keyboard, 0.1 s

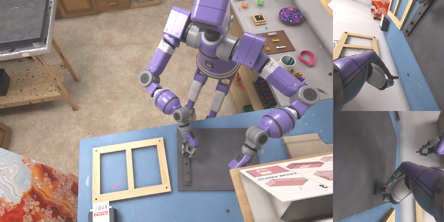R 62 1184 412, -35 74 -57, 85 0 -53, 13, tips 15 27 124, 16 66 126, 6 44 75, -10 40 67. L 285 1063 247, 22 75 -63, 95 0 32, 1, tips 15 -36 124, 16 -59 125, 7 -45 63, -10 -42 56. Base. Camera 1230, -4 87 50, 100 4 0

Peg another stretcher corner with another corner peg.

R> f1 x1 L> x1
